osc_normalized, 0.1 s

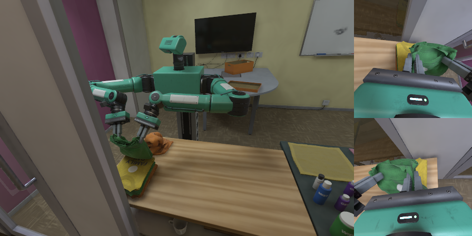R 644 -157 1017, 69 25 -68, 18 -97 -18, 8. L 647 -38 1020, 70 -24 -67, -17 -97 17, 8. Base. Camera 1184 332 1458, -83 -28 -48, -28 96 -7

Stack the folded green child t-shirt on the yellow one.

[-0.001, 0.003, -0.030, 0.000, 0.000, 0.000, 0.87, 0.000, 0.003, -0.028, 0.008, 0.007, 0.000, 0.87, 0.000, 0.000, 0.000]
